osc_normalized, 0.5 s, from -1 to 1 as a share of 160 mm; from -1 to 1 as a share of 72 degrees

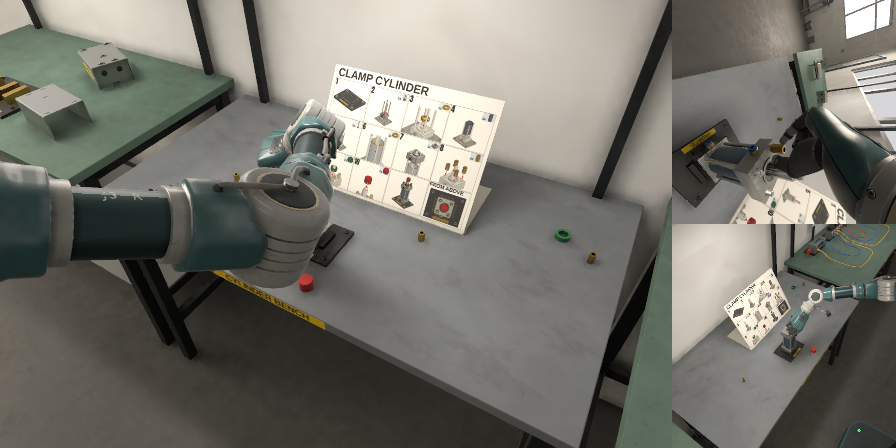R 661 -66 192, 50 13 -86, -25 97 0, 9, tips 15 30 125, 15 64 125, 6 43 74, -10 40 66, -21 39 59. Base. Camera 56 -583 771, 61 42 -67, 52 -85 -6

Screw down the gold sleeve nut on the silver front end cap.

[-0.001, 0.004, 0.007, 0.000, -0.002, 0.020, 0.81, 0.000, 0.000, 0.000, 0.000, 0.000, 0.000, 0.000, 0.000, 0.000, 0.000, 0.000, 0.000, 0.000, 0.000, 0.000, 0.000, 0.000, 0.000]
